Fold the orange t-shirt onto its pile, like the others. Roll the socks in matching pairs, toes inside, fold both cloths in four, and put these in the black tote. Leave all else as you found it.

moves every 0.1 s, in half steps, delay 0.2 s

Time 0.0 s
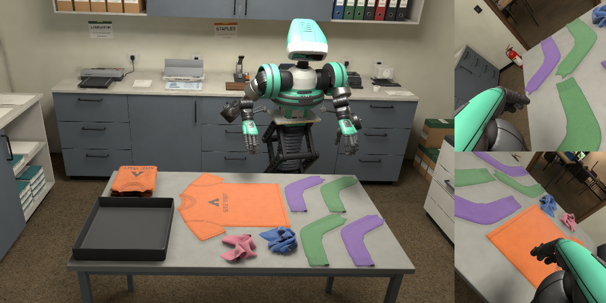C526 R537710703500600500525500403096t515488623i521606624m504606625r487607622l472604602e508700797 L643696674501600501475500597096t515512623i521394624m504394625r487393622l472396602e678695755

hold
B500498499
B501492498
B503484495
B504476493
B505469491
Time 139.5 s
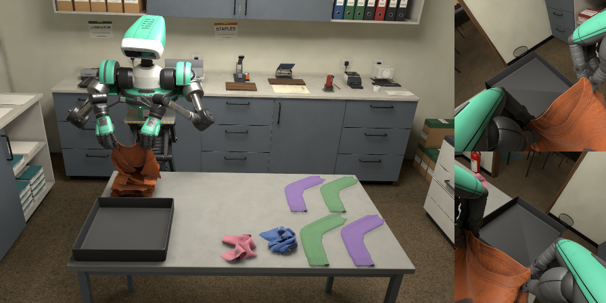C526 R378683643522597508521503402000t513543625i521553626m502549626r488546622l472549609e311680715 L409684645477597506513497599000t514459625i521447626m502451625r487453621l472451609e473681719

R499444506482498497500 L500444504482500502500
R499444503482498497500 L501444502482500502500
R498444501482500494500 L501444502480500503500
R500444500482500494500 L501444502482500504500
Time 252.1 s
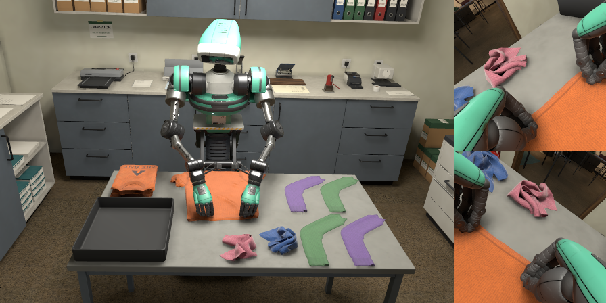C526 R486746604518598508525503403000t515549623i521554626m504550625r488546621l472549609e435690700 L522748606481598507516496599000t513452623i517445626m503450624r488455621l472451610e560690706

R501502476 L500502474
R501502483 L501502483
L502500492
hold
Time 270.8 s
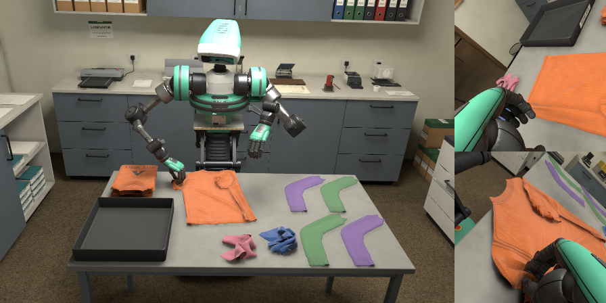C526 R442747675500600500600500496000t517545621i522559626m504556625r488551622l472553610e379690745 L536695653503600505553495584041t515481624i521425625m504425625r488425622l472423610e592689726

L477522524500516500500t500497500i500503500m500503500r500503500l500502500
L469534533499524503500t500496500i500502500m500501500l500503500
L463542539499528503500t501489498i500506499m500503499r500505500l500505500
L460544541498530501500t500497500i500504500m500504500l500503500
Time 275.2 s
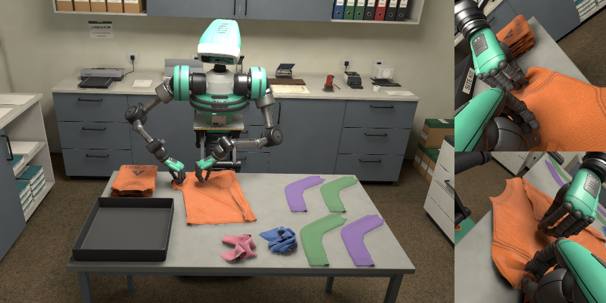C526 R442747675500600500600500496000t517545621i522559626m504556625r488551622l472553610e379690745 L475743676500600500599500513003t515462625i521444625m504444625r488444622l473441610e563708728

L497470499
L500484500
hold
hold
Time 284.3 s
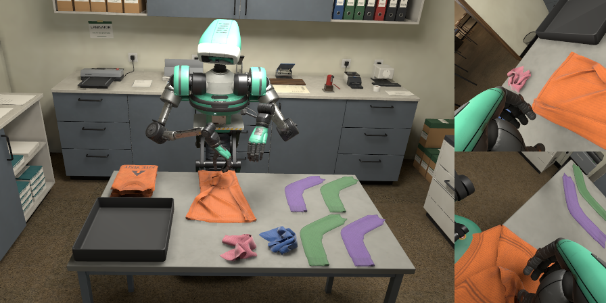C526 R491731680481598497597519513020t515530624i521565626m504565625r488564622l472566610e407701719 L533695645502600505538495592037t515479625i521427625m504427625r487427622l472425610e583693721

R434514491502500480500t500501501r500496500
R451518493503500482500t500503500i500495500m500495500r500496500e463498544
R472530496t500501500i500499500m500499500r500498500
R487542498t501510497i500494498m500497499r500499500l500499500
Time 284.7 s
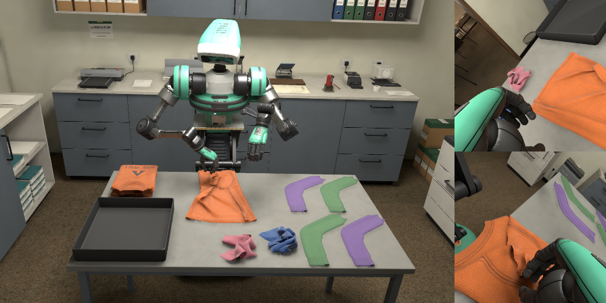C526 R479733678495600499599505513011t515534624i521560625m504561625r488559622l472560610e397699727 L533695645502600505538495592037t515479625i521427625m504427625r487427622l472425610e583693721

R496544500t500501500i500499500m500499500
R500536500500500500500t500506498i500496499m500498499
R507520500t501511496i500494498m500497499
R517508501t499498500i500501500m500501500
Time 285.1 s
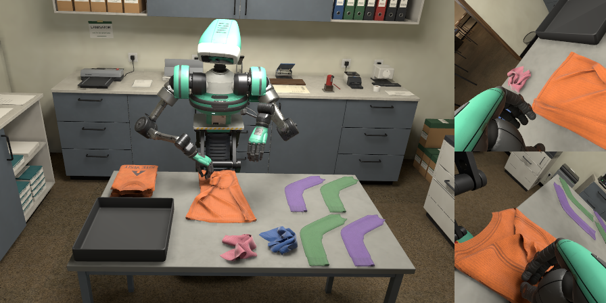C526 R475741678500600500599500513002t516540623i521555625m504558625r488557622l472559610e395701732 L533695645502600505538495592037t515479625i521427625m504427625r487427622l472425610e583693721

R523504500t500503499i500498499m500499500
R528502499t500501500i500498500r500495500l500496500
R528500499t501509497i500495498m500497499
R529500501t501511496i499494498
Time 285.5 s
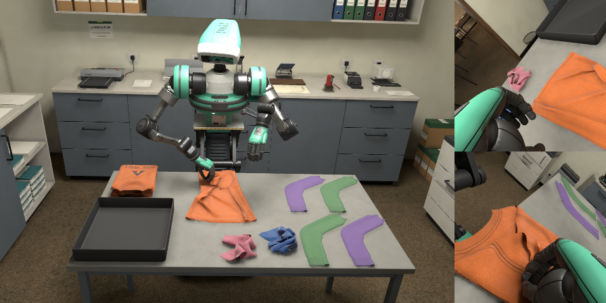C526 R478744678500600500599500514000t515542622i521554624m504557624r488557622l472558610e397702731 L533695645502600505538495592037t515479625i521427625m504427625r487427622l472425610e583693721

R531500500t500495502i500501501m500502501r500501500l500501500
R533500501t501498501i500499500m500501501r500499500l500499500
R536500501t501502500i500496499l500498500
R536500501t501503499i500497499m500499500r500498500
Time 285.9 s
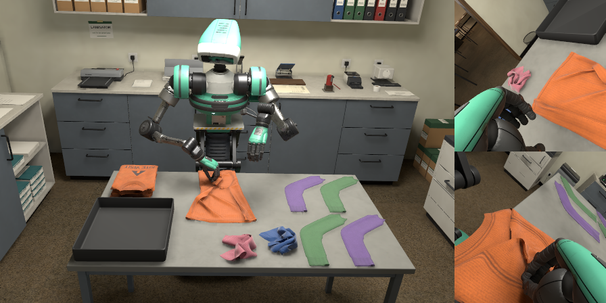C526 R485744678500600500599500514000t515543623i521555625m504556624r488553622l472555610e403704728 L533695645502600505538495592037t515479625i521427625m504427625r487427622l472425610e583693721

R538500500t500501500
R539500502t500495502i500502501m500500501r500505500l500505500
R539500502m500501501
R539500502t500496501i500502500
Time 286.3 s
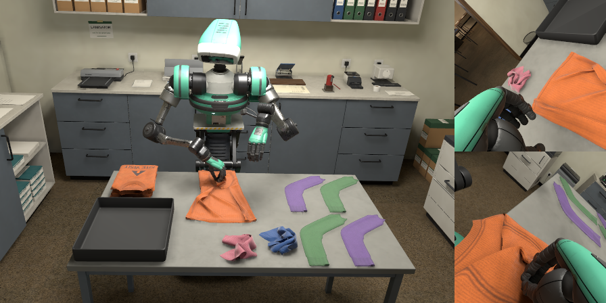C526 R492744678500600500599500513000t515543623i521554625m504555625r488551622l472553610e407705726 L533695645502600505538495592037t515479625i521427625m504427625r487427622l472425610e583693721

R538498500
R535500500
R532500502
R529500501
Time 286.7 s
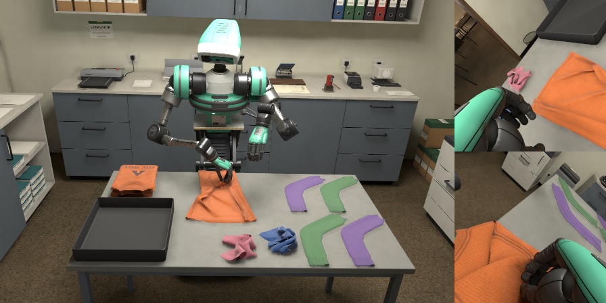C526 R501744678500600500599500514003t515538624i521555625m504556625r488556622l472558610e415706723 L533695645502600505538495592037t515479625i521427625m504427625r487427622l472425610e583693721

R526498500
R523498500
R515500498
R511498498
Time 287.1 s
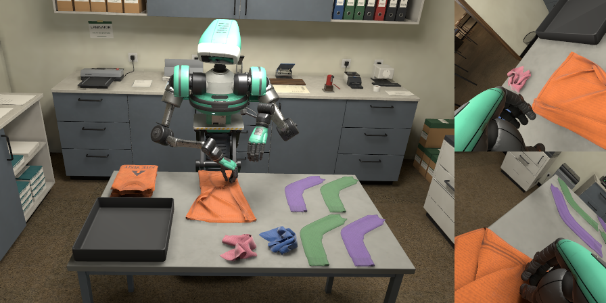C526 R508744678500600500599500514003t515538624i521556625m504556625r488556622l472558610e419707721 L533695645502600505538495592037t515479625i521427625m504427625r487427622l472425610e583693721

R505492497
R502482496
R500464493
R501450490
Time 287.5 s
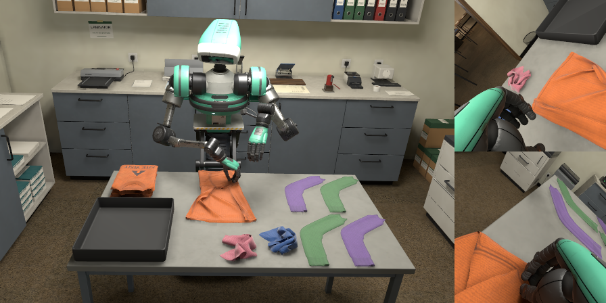C526 R510743677500600500599500513003t515538624i521556625m504556626r488556622l472558610e420706720 L533695645502600505538495592037t515479625i521427625m504427625r487427622l472425610e583693721

R502452492
R501466497
R499482498
hold
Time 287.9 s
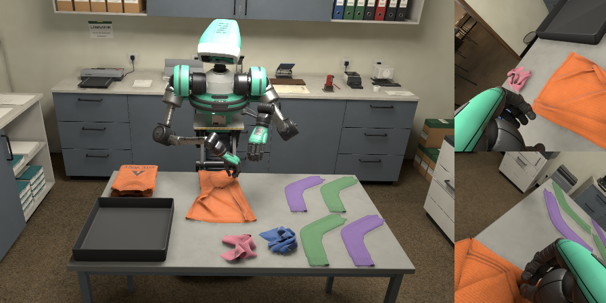C526 R510734676500600500599500513003t515538624i521556625m504556626r488556622l472558610e421704717 L533695645502600505538495592037t515479625i521427625m504427625r487427622l472425610e583693721

hold
hold
R493492493500506500500t500499500i500501500m500501500r500501500l501501500
R482486485500514500500t500497500i500503500m500503500r500503500l501503500
R470480478500522500500
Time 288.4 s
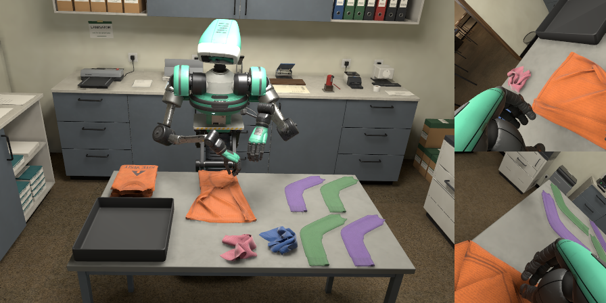C526 R510733675500600500599500513003t515538624i521556625m504556626r488556622l472558610e421704717 L533695645502600505538495592037t515479625i521427625m504427625r487427622l472425610e583693721

R464476473501528502500
R462472469501530502500t500498500i500502500m500502500r500502500l500502500
R462472469501530502500t500498500i500503500m500502500r500503500l500503500
R462472469501528502500t500497500i500503500m500503500r500503500
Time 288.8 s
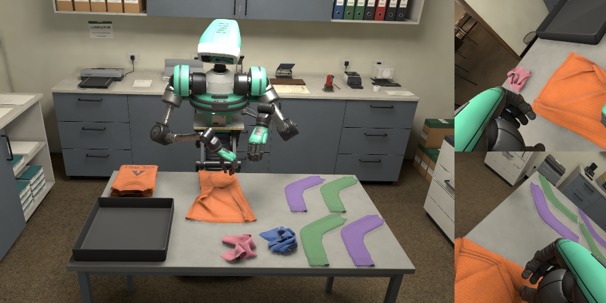C526 R503728670499600500600501496009t515535624i521559625m504559626r488559622l473561610e416703718 L533695645502600505538495592037t515479625i521427625m504427625r487427622l472425610e583693721

R460472468501530502500l500502500
R461472470501530502500t500497500i500503500m500503500r500503500l500503500
R461472470501530502500
R462472469498528501500t500496500i500503500m500503500r500503500l500503500
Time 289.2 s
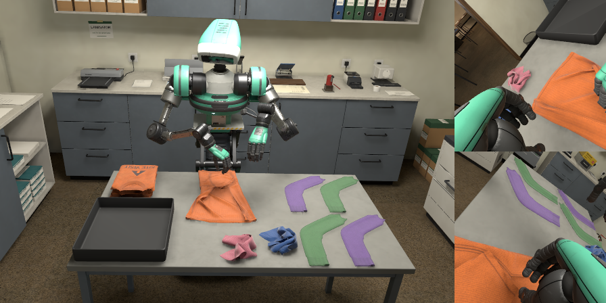C526 R496723664499600501597502476014t515532624i521562625m504562625r488562622l473564610e412702718 L533695645502600505538495592037t515479625i521427625m504427625r487427622l472425610e583693721

R462472469498528501500
R462472469501530502500t501496500i500503500m500503500r500503500l500503500
R462472469501530502500t501498500
R462472469501530502500t500497500i500504500m500504500r500504500l500504500
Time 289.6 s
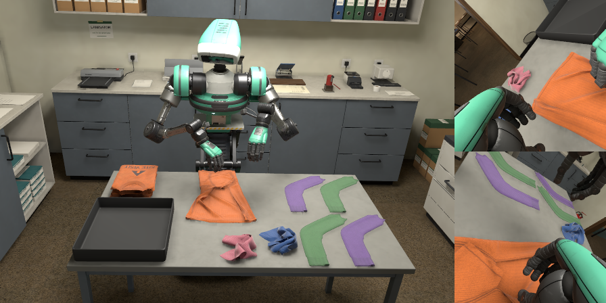C526 R487717658498600501590502456021t514528624i521565625m504565625r488565622l473567610e409701718 L533695645502600505538495592037t515479625i521427625m504427625r487427622l472425610e583693721

R461472470501528502500t500498500r500502500
R461472470501528502500t500497500i500504500m500504500r500503500l500504500
R462472469501530502500i500502500m500502500l500502500
R462472469501530502500t500496500i500503500m500503500r500504500l500503500
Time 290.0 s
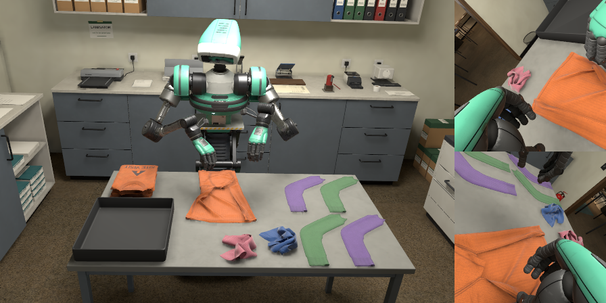C526 R478710650498600503576504435029t515525624i521569625m504569625r488569622l473572610e406698716 L533695645502600505538495592037t515479625i521427625m504427625r487427622l472425610e583693721

R462472469499530503500t500497500
R462472469499530503500t500496500i500503500m500503500r500504500l500503499
R464474473501528502500r500502500
R470478478500522500500t500497500i500502500m500502500r500502500l500503500
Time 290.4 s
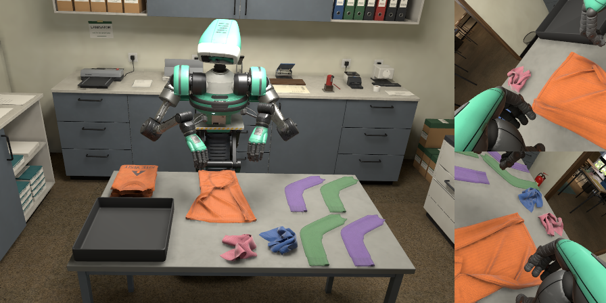C526 R470704644498600504559505420036t515521624i521572625m504572626r488573622l473575610e405695714 L533695645502600505538495592037t515479625i521427625m504427625r487427622l472425610e583693721

R479486485500516500500l500502500
R489494493t500499500
hold
R500498500
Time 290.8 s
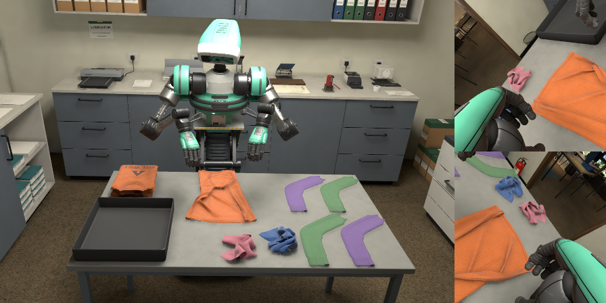C526 R464701640498600505546505412041t515518624i521575625m504575626r487575622l473578609e405694713 L533695645502600505538495592037t515479625i521427625m504427625r487427622l472425610e583693721

hold
R501500497
R503510482495494503500
R508520463491488505500t500501500m500499500r500499500l500499500
R511532446488482507500
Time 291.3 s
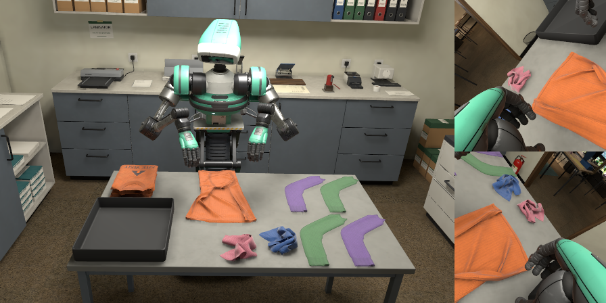C526 R464701639498600504547505412041t515518624i521575625m504575626r487576622l473578609e405694712 L533695645502600505538495592037t515479625i521427625m504427625r487427622l472425610e583693721

R511538434485476509500l500498500
R511544434483474510500t500501500i500499500l500499500
R509544438482474509500t500501500i500498500m500499500r500499500l500499500
R509544443482474509500t500504499i499499500m500498499
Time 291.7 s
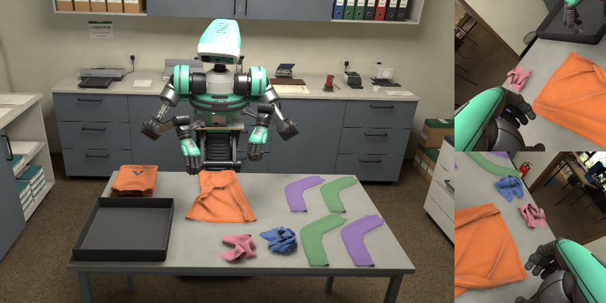C526 R465707628492600496557501418040t515519624i521575625m504574626r488575622l472577609e408693710 L533695645502600505538495592037t515479625i521427625m504427625r487427622l472425610e583693721

R509546450482474509500t500501500i500499500m500499500r500498500l500499500
R508546455482474509500t500503500i500499500m500499500
R506546461482474509500t500500501l500499500
R506546468482474509500t500503500i500499500m500499500
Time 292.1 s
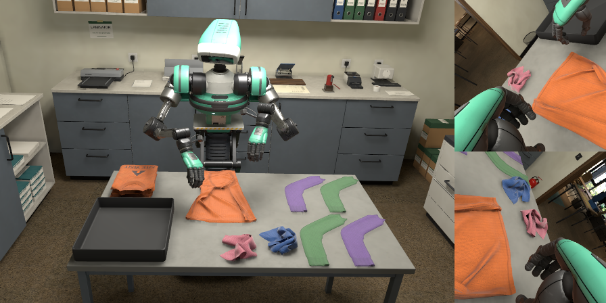C526 R467718614487597481574497433036t515521624i521573625m504573625r488573622l472576609e412692707 L533695645502600505538495592037t515479625i521427625m504427625r487427622l472425610e583693721

R505548474482476509500t500500501i500499500r500499500l500499500
R504548479482476509500t500499500l500499500
R503550486482474509500t500499500i500499500l500499500
R501550494485478507500
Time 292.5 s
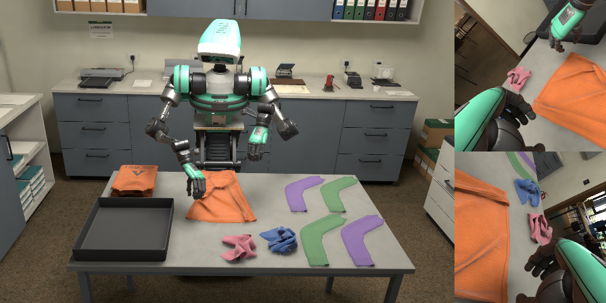C526 R468726607486594468584494446034t515523625i521572625m504572625r488572622l472575609e414692706 L533695645502600505538495592037t515479625i521427625m504427625r487427622l472425610e583693721

R499550498490484506500
R500548500493492504500
R501546502
R501536502
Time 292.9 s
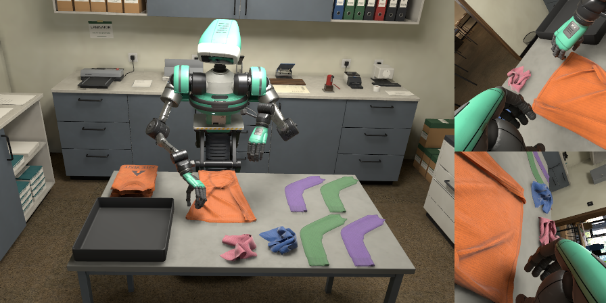C526 R469738604486588455592495462034t515522625i521571625m504572625r488572622l472574609e415694708 L533695645502600505538495592037t515479625i521427625m504427625r487427622l472425610e583693721

R500526500
R500518500
R499514503
R499508503
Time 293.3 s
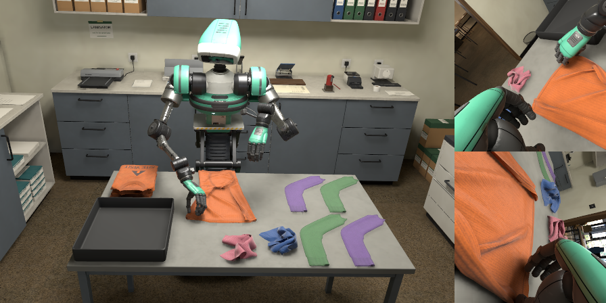C526 R469745604486588455592495462034t515522625i521571625m504572625r488572622l472574609e417696708 L533695645502600505538495592037t515479625i521427625m504427625r487427622l472425610e583693721

R500504500
hold
Rt501501500
hold
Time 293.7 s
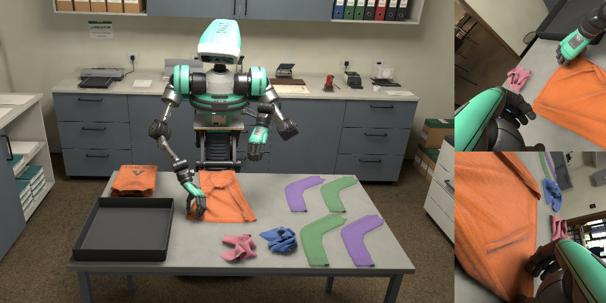C526 R469747604486588454592495462034t514522625i521571625m504572625r488572622l472574609e417696709 L533695645502600505538495592037t515479625i521427625m504427625r487427622l472425610e583693721

Ri500500501
Rt501503500i500499501m500497500r500497500l500497500
Rt501506499i500499500m500498500r500494500l500494500
Rt501515496i500493498m500496499r500494500l500494500
Rt502521494i500489497m500494498r500495500l500495500
Rt502518494
Rt502516494i500490497m500494498l500498500
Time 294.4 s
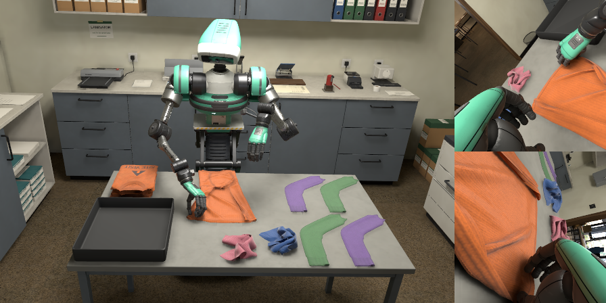C526 R469747604486588454592494462025t515529623i521569625m504569625r488567622l472569609e417696709 L533695645502600505538495592037t515479625i521427625m504427625r487427622l472425610e583693721

Rt501512496i500492498m500495499r500498500l500498500
Rt501511496i500492498m500495499r500497500l500497500
Rt501511496i499491498m500496500r500497500l501497500
Rt501512495i499489497m500496500r500496500l501496500
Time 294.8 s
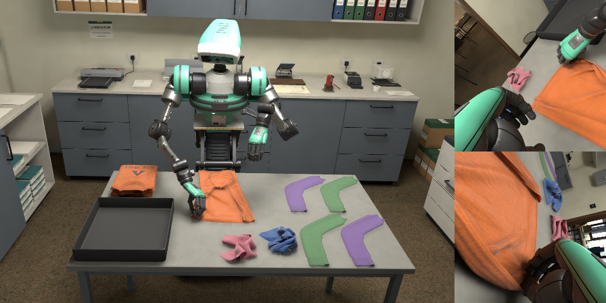C526 R469747604486588455592495462000t517547618i521560623m504562623r488564622l472566609e417696709 L533695645502600505538495592037t515479625i521427625m504427625r487427622l472425610e583693721

Ri499488496m500496499
Rt502513494i500487496m500495499r500497500l500497500
Rt502514494i500486496r500497500l500497500
Rt502514493
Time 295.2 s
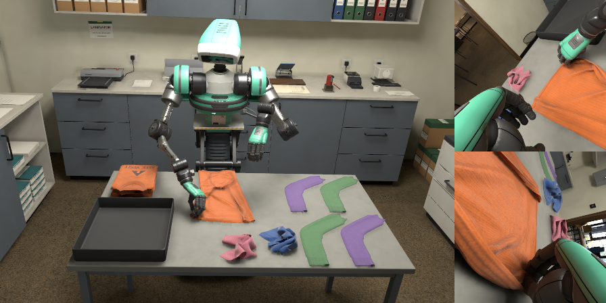C526 R469747604486588455592495462000t516548619i520560624m504557623r488559622l473561609e417696709 L533695645502600505538495592037t515479625i521427625m504427625r487427622l472425610e583693721

Rt502515493i499485495m501495499r500498500l500498500
Rt502516492r500498500l500498500
R500502500i499484494
Rt502517492m500495498r500498500l500498500
hold
Rm500494498
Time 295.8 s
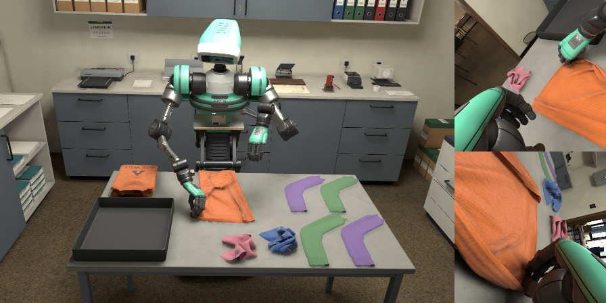C526 R469747604486588455592495462000t517548620i521560625m504556624r488554622l473556609e417696709 L533695645502600505538495592037t515479625i521427625m504427625r487427622l472425610e583693721

Rt502517491i499483494r500499500l500499500
hold
Rt502518491
Ri500482493m501494497r500499500l500499500
R499500498
R501494497
R503486493
R507476489500498500500
R511472487
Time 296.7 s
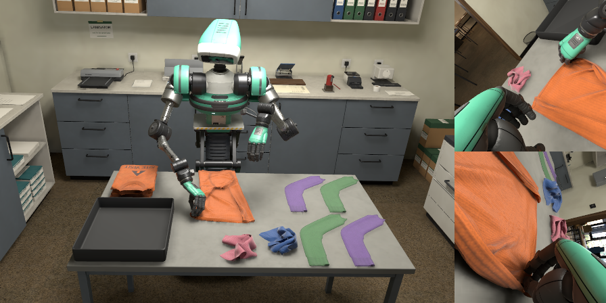C526 R469746604486588455592495462000t517548621i521560626m504555624r488553622l472554609e417696708 L533695645502600505538495592037t515479625i521427625m504427625r487427622l472425610e583693721

R513472487
R514476489
R519476489502500503500
R523480488503500505500
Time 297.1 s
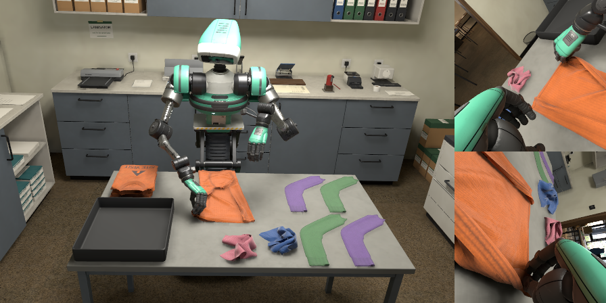C526 R471741602487588455593495462000t517548621i521560626m504555624r488553622l472554609e419694706 L533695645502600505538495592037t515479625i521427625m504427625r487427622l472425610e583693721

R528480488500500504500
R530482491500500504500
R533482492501500506500
R533486492503500505500
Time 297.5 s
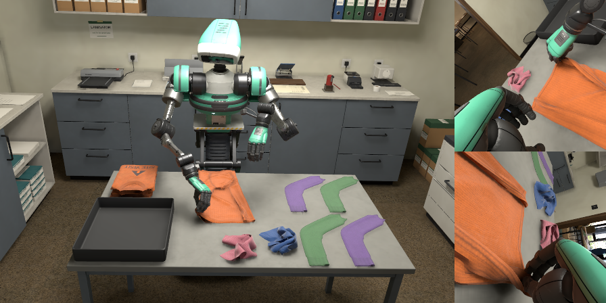C526 R475737599484588456593498462000t517548621i521560626m504555624r488553622l472554609e423691702 L533695645502600505538495592037t515479625i521427625m504427625r487427622l472425610e583693721

R534488494503500505500
R532492495500500504500
R533498496500500504500
R528500497500500504500
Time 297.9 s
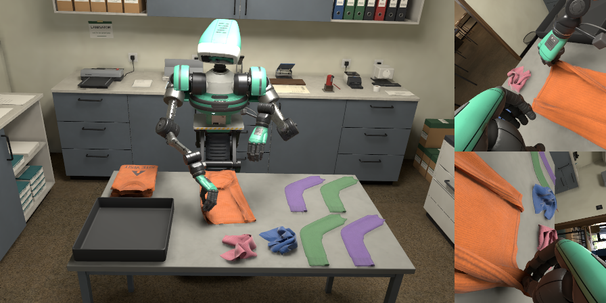C526 R483734597480588458593503462000t517548621i521560626m504555624r488553622l472554609e431687698 L533695645502600505538495592037t515479625i521427625m504427625r487427622l472425610e583693721

R529504498503500505500
R529508498503500505500
R528512497500500504500
R527514498500500504500
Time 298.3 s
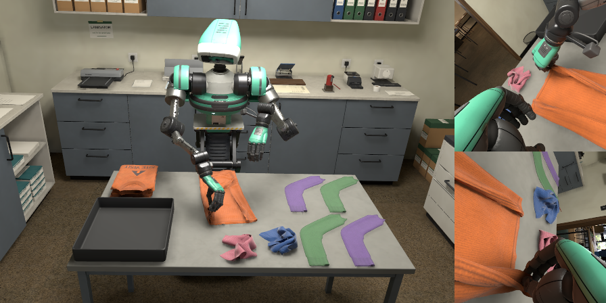C526 R488734597477588459592506462000t517548621i521560626m504555624r488553622l472554609e436684696 L533695645502600505538495592037t515479625i521427625m504427625r487427622l472425610e583693721

R528518499500500504500
R529522501503500505500
R531526500503500505500
R529526501500500504500e551466492
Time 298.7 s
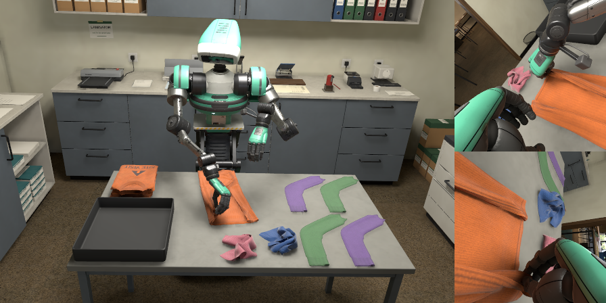C526 R494737596474588460592510462000t517548621i521560626m504555624r488553622l472554609e444681695 L533695645502600505538495592037t515479625i521427625m504427625r487427622l472425610e583693721

R522522501500500504500e552464496
R512516500e549468500
Re532482502
hold
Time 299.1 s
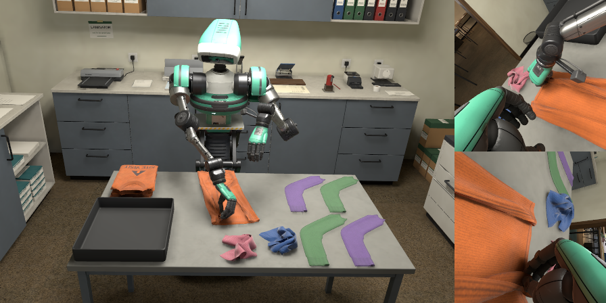C526 R500743596471587461592514462000t517548621i521560626m504555624r488553622l472554609e455674694 L533695645502600505538495592037t515479625i521427625m504427625r487427622l472425610e583693721

hold
hold
hold
Rt501513494i499485495m500495498
